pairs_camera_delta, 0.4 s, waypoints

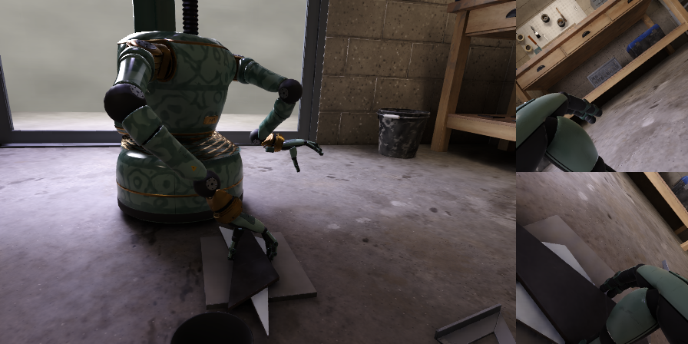R -17 188 719, -4 96 29, 99 -1 16, 76, tips 12 -5 105, 18 83 105, 4 85 105. L 181 -37 1115, 58 80 15, -81 59 -2, 81, tips 13 10 103, 18 -89 104, 4 -90 105. Camera 419, 4 -96 -29

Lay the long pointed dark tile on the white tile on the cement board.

R: position x=+0 y=-13 z=-3 rotation rx=+0.0 ry=+0.0 rz=+0.1 grip=+4 thumb thumb_x=+1 thumb_y=-5 thumb_z=-1 index index_x=+0 index_y=+7 index_z=-1 middle middle_x=+0 middle_y=+5 middle_z=+0 | L: position x=+0 y=+0 z=+0 rotation rx=+0.1 ry=+0.0 rz=+0.0 grip=-1 thumb thumb_x=+0 thumb_y=+0 thumb_z=+0 index index_x=+0 index_y=+0 index_z=+0 middle middle_x=+0 middle_y=+0 middle_z=+0
